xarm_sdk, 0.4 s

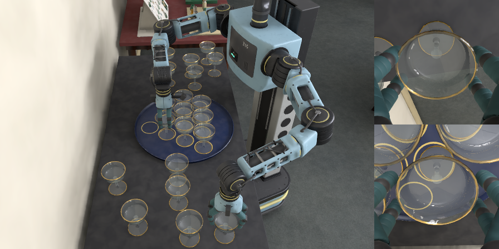R 461 -6 106, 0 0 -100, 38 93 0, 84, tips 19 -50 131, 19 50 131, -19 49 132, -19 -49 131. L 457 525 104, 0 0 -100, -84 54 1, 71, tips 19 44 131, 19 -43 132, -19 -44 132, -19 43 132. Base. Camera 803 1015 1080, -29 -67 -69, -91 41 -1
right.set_servo_cartesian([460.9, -5.5, 106.1, 179.9, 0.0, 157.8])
right.set_gripper_position(636)
right.move_thumb(18.5, -49.5, 131.0)
right.move_index(18.6, 50.3, 131.3)
right.move_middle(-18.6, 49.2, 131.7)
right.move_ring(-18.6, -49.1, 131.4)
left.set_servo_cartesian([457.0, 525.0, 103.6, 179.7, 0.0, -122.6])
left.set_gripper_position(541)
left.move_thumb(19.1, 44.1, 131.4)
left.move_index(18.6, -43.3, 131.6)
left.move_middle(-18.6, -43.9, 131.6)
left.move_ring(-18.6, 42.8, 131.8)
base.move(0.0, 0.0, 0.0)

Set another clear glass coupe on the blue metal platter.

right.set_servo_cartesian([461.2, -6.5, 118.6, 179.9, 0.0, 157.7])
right.set_gripper_position(632)
right.move_thumb(18.5, -50.0, 130.9)
right.move_index(18.6, 49.4, 131.3)
right.move_middle(-18.6, 49.2, 130.7)
right.move_ring(-18.6, -49.8, 131.3)
left.set_servo_cartesian([457.1, 524.2, 123.5, 179.7, 0.0, -122.6])
left.set_gripper_position(427)
left.move_thumb(19.0, 35.2, 131.3)
left.move_index(18.6, -30.7, 131.4)
left.move_middle(-18.6, -30.0, 131.4)
left.move_ring(-18.6, 29.9, 131.7)
base.move(0.0, 0.1, 0.0)
